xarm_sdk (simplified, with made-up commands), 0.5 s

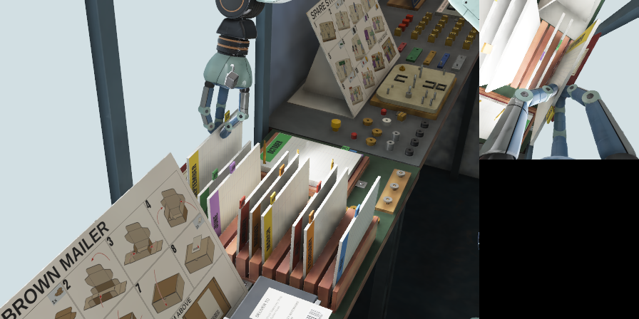R 516 330 212, -8 33 -94, 97 25 1, 0, tips 0 -10 146, 5 5 145, -6 5 144. Base. Camera -257 1131 894, 55 -62 -56, -74 -67 0
arm.set_servo_cartesian([515.8, 330.3, 212.3, 179.6, -20.1, 104.8])
arm.set_gripper_position(2)
arm.move_thumb(0.0, -10.0, 145.9)
arm.move_index(4.7, 4.9, 145.1)
arm.move_middle(-5.8, 5.0, 144.5)
base.move(0.0, 0.0, 0.0)

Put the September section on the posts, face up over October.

arm.set_servo_cartesian([526.5, 276.5, 311.9, 181.5, -21.2, 103.1])
arm.set_gripper_position(129)
arm.move_thumb(0.0, 13.7, 130.6)
arm.move_index(-18.5, -11.8, 123.9)
arm.move_middle(17.5, -10.6, 124.4)
